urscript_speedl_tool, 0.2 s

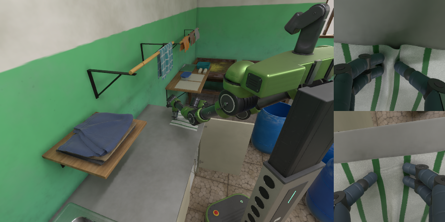R 207 911 1178, 0 100 0, -38 0 -93, 39, tips 0 -28 146, 12 29 147, -12 28 147. L 34 913 1249, 0 100 0, 38 0 93, 15, tips 0 16 143, 12 -16 145, -12 -16 145. Base. Camera 1838, -3 56 83, 100 5 0

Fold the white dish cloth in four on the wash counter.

speedl(in_tool([0.000, 0.000, 0.000, 0.00, 0.00, 0.00]), a=5) # right
rq_move(169) # right
set_thumb([0.000, 0.008, -0.002]) # right
set_index([0.000, -0.009, -0.001]) # right
set_middle([0.000, -0.015, -0.001]) # right
speedl(in_tool([0.000, 0.000, 0.000, 0.00, 0.00, 0.00]), a=5) # left
rq_move(181) # left
set_thumb([0.000, 0.024, 0.003]) # left
set_index([0.000, -0.022, 0.002]) # left
set_middle([0.000, -0.017, 0.002]) # left
set_base([0.000, 0.000, 0.00])
